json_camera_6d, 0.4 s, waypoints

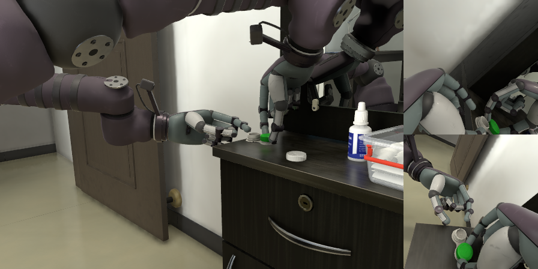R 125 -1 680, -10 98 20, -15 -21 97, 12, tips 14 23 139, 15 62 140, 7 38 66, -9 37 57, -23 36 52. L 71 -8 727, 79 22 -58, -61 19 -77, 18, tips 15 -18 139, 15 -65 141, 7 -35 80, -9 -32 70, -22 -32 63. Camera 789, -4 -98 -21
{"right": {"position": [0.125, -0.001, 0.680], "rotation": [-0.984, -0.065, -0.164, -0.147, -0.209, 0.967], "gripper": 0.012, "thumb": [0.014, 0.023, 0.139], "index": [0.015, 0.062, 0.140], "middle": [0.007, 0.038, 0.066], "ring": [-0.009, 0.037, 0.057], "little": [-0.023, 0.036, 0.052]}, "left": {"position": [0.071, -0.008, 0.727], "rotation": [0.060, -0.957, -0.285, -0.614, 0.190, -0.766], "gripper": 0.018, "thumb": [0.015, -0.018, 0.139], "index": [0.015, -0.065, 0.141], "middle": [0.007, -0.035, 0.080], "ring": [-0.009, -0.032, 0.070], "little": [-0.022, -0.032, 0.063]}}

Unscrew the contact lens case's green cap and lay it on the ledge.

{"right": {"position": [0.123, -0.001, 0.681], "rotation": [-0.984, -0.065, -0.163, -0.147, -0.209, 0.967], "gripper": 0.000, "thumb": [0.016, 0.036, 0.136], "index": [0.017, 0.047, 0.136], "middle": [0.007, 0.038, 0.065], "ring": [-0.009, 0.037, 0.057], "little": [-0.023, 0.036, 0.052]}, "left": {"position": [0.071, -0.008, 0.727], "rotation": [0.060, -0.957, -0.285, -0.614, 0.190, -0.766], "gripper": 0.018, "thumb": [0.015, -0.018, 0.140], "index": [0.015, -0.066, 0.141], "middle": [0.007, -0.035, 0.080], "ring": [-0.009, -0.032, 0.070], "little": [-0.023, -0.032, 0.063]}}
